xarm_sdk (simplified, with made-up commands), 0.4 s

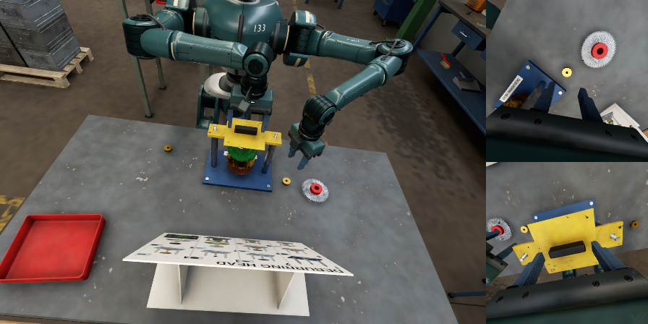R 419 57 233, -1 0 -100, 0 -100 0, 90. L 449 236 137, 0 0 -100, 86 51 0, 45. Base. Camera 949 25 713, -63 5 -78, -7 99 12
right.set_servo_cartesian([419.5, 56.7, 232.6, 179.9, 0.7, -0.1])
right.set_gripper_position(696)
left.set_servo_cartesian([448.6, 235.9, 137.3, 179.7, 0.1, 120.6])
left.set_gripper_position(347)
base.move(0.0, 0.0, 0.0)

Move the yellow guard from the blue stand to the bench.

right.set_servo_cartesian([419.8, 56.6, 216.0, 179.9, 0.6, 0.3])
left.set_servo_cartesian([448.4, 235.9, 137.4, 179.7, 0.1, 120.6])
base.move(-0.1, 0.0, 0.0)
